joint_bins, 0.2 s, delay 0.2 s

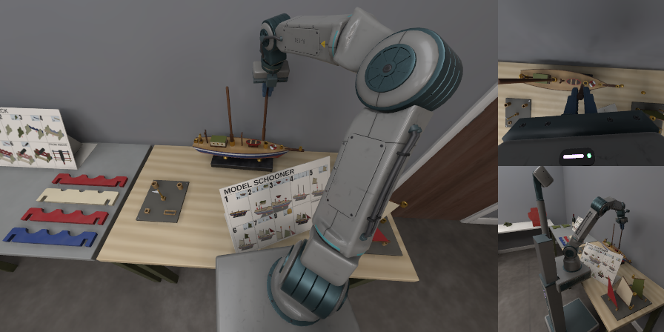R joints 41 29 58 87 146 -60 25, 644 -10 416, 34 -1 -94, -5 -100 0, 10. Torso joints 595. Base. Head -7 51. Camera -1 140 801, 62 -8 -78, -13 -99 0

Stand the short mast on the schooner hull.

128 129 127 130 127 130 128 0 128 128 128 128 128 128
